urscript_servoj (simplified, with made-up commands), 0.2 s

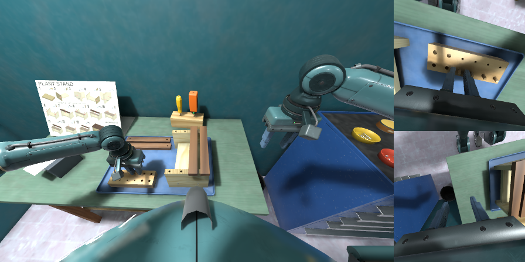R joints 89 62 -78 124 96 -99 64, 368 -236 246, 0 1 -100, 1 100 1, 50. L joints 70 61 -94 117 71 -75 57, 374 251 58, 1 -1 -100, 3 100 -1, 20. Torso joints 408. Base. Head 0 45. Camera 110 0 559, 71 0 -71, 0 -100 0
right: servoj([1.5512, 1.0759, -1.3659, 2.1685, 1.6697, -1.7199, 1.1135])
right: rq_move(139)
left: servoj([1.2298, 1.0639, -1.6442, 2.0448, 1.2461, -1.3115, 1.0018])
left: rq_move(208)
set_torso([0.408])
set_base([0.000, 0.000, 0.0000])
set_head([-0.0009, 0.7870])

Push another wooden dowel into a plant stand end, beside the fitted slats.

right: servoj([1.5510, 1.0748, -1.3666, 2.1679, 1.6691, -1.7205, 1.1144])
left: rq_move(255)
set_base([0.000, 0.000, 0.0002])
